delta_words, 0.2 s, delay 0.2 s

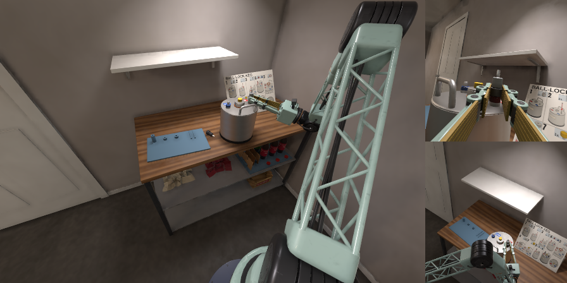R 237 422 855, -89 -17 43, 44 0 90, 27. Camera 658, 0 66 75, 100 0 0

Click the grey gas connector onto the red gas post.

R right 1 up 2 tipaway 0 open 17
